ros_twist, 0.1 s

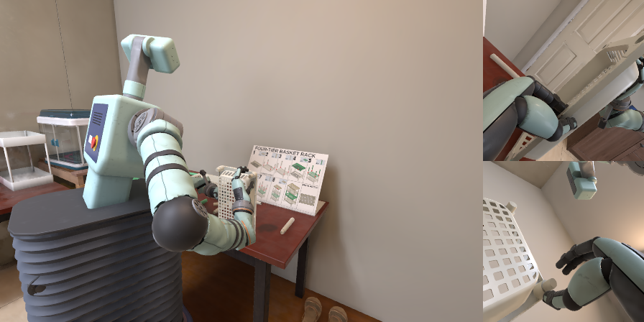R 364 -291 867, 91 38 17, -32 38 87, 35, tips 13 16 104, 20 63 105, 5 63 105. L 352 -147 744, -66 -75 1, -75 66 7, 0, tips 13 -32 103, 18 -40 105, 4 -43 105. Base. Camera -140 -850 1109, 63 74 -24, 77 -64 2

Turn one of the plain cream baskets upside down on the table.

right_twist: {linear: {x: 0.023, y: 0.006, z: 0.002}, angular: {x: 0.00, y: 0.00, z: 0.00}}
right_gripper: {position: 0.035}
right_thumb: {thumb_x: 0.000, thumb_y: 0.000, thumb_z: 0.000}
right_index: {index_x: 0.000, index_y: 0.000, index_z: 0.000}
right_middle: {middle_x: 0.000, middle_y: 0.000, middle_z: 0.000}
left_twist: {linear: {x: 0.000, y: 0.000, z: 0.000}, angular: {x: 0.00, y: 0.00, z: 0.00}}
left_gripper: {position: 0.000}
left_thumb: {thumb_x: 0.000, thumb_y: 0.000, thumb_z: 0.000}
left_index: {index_x: 0.000, index_y: 0.000, index_z: 0.000}
left_middle: {middle_x: 0.000, middle_y: 0.000, middle_z: 0.000}
cmd_vel: {linear: {x: 0.000, y: 0.000}, angular: {z: 0.00}}
